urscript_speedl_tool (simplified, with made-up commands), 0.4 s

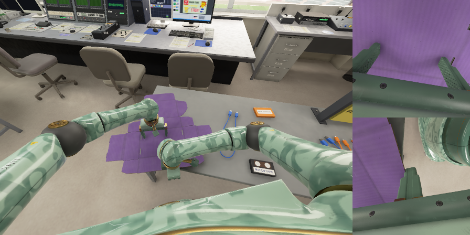R -13 603 157, 1 100 -1, 13 -1 -99, 0. L -116 610 344, 1 100 -7, -99 0 -11, 109. Base. Head -11 53. Camera 626, 0 79 61, 100 0 0

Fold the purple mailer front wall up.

right: speedl(in_tool([0.001, -0.059, -0.080, 0.00, -0.02, 0.00]), a=5)
right: rq_move(255)
left: speedl(in_tool([0.000, 0.000, 0.000, 0.00, 0.00, 0.00]), a=5)
left: rq_move(0)
set_base([0.000, 0.000, 0.000])
set_head([0.00, 0.00])
